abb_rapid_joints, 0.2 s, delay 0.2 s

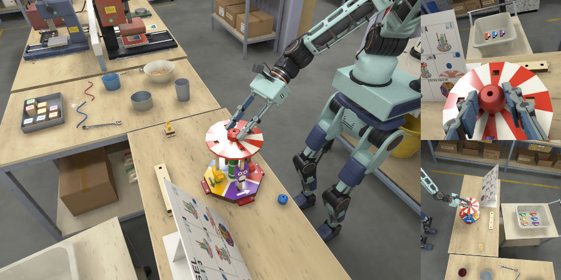R joints -52 37 -57 123 -50 -37 -118, 643 91 229, 77 20 -60, 25 -97 0, 40. Torso joints 430. Base. Camera 921 620 743, -25 -69 -68, -93 37 -3
MoveAbsJ [-52.1,37.3,-56.9,122.7,-49.5,-37.3,-117.9], vmax, fine, tool0;
g_MoveTo 39.7;
Set_torso [429.7];
Set_base [0.0,0.0,0.0];

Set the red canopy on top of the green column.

MoveAbsJ [-51.5,39.2,-56.4,122.7,-47.7,-38.6,-118.7], vmax, fine, tool0;
g_MoveTo 27.8;
Set_base [0.1,-0.2,0.0];
